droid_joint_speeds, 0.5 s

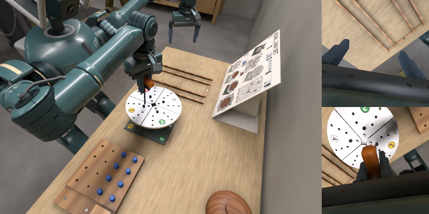R joints 116 19 -83 98 -64 102 -72, 374 -26 202, 1 -1 -100, -43 -90 1, 17. L joints 149 65 -125 105 -63 104 158, 380 349 203, 0 1 -100, -84 -54 -1, 106. Torso joints 256. Base. Camera 592 -429 617, -24 62 -75, 91 40 5

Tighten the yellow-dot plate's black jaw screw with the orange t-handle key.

[-0.03, 0.02, 0.03, 0.03, -0.01, 0.00, -2.03, 1.00, 0.00, 0.00, 0.00, 0.00, 0.00, 0.00, 0.00, 0.03, 0.001, 0.000, 0.000, 0.000]
